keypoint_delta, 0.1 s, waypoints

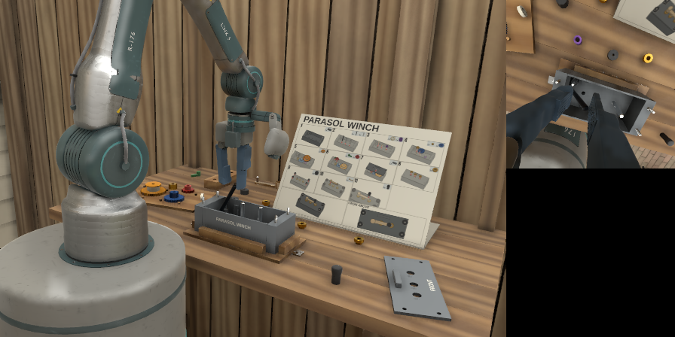R -22 337 1063, 0 100 0, 87 0 -50, 30. Base. Camera 465, 1 27 96, 100 -4 0

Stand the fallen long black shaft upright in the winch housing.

R491494506499501499499501500 B500500500
